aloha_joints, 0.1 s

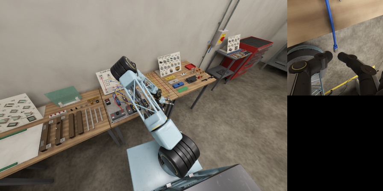R joints -22 64 -42 117 58 20 39, 577 -218 892, -7 -34 -94, -11 -93 35, 11, tips 0 -18 176, 30 124 157, 0 16 178, -30 124 157. Torso joints 687. Base. Head -17 49. Camera 15 181 1836, 63 -20 -75, -30 -96 0
[-0.381, 1.120, -0.727, 2.037, 1.020, 0.348, 0.676, 0.07, 0.000, -0.018, 0.176, 0.030, 0.124, 0.157, 0.000, 0.016, 0.178, -0.030, 0.124, 0.157, 0.687, 0.000, 0.000, 0.000, -0.301, 0.850]

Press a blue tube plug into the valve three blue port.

[-0.393, 1.148, -0.729, 2.032, 1.027, 0.343, 0.705, 0.16, 0.000, -0.025, 0.176, 0.030, 0.125, 0.157, 0.000, 0.023, 0.178, -0.030, 0.125, 0.157, 0.687, 0.000, 0.000, 0.000, -0.298, 0.850]
